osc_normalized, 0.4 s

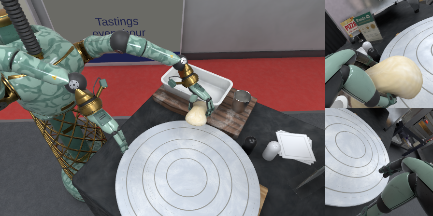R 446 2 208, 0 0 -100, 100 0 0, 81, tips 13 -10 103, 18 89 104, 3 90 105. L 547 311 138, 20 -29 -94, -93 -36 -8, 43, tips 13 -9 104, 17 -65 106, 4 -65 106. Camera 807 -167 775, -45 48 -75, 73 68 0

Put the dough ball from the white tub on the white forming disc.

[0.000, 0.000, 0.000, 0.000, 0.000, 0.000, -1.00, 0.000, 0.000, 0.000, 0.000, 0.000, 0.000, 0.000, 0.000, 0.000, 0.244, -0.537, -0.051, -0.029, -0.094, -0.119, 0.31, 0.000, 0.000, 0.000, 0.000, 0.000, 0.000, 0.000, 0.000, 0.000]
